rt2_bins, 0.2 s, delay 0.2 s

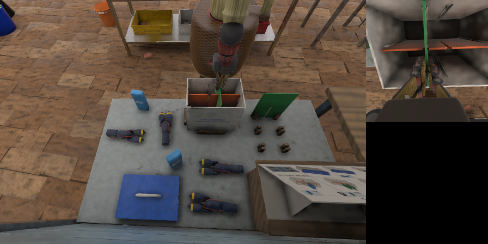R 393 74 191, -1 0 -100, 29 -96 -1, 3. Base. Camera 951 101 821, -44 -18 -88, -32 95 -4

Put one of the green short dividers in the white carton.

0 127 128 125 128 128 128 255 128 128 128
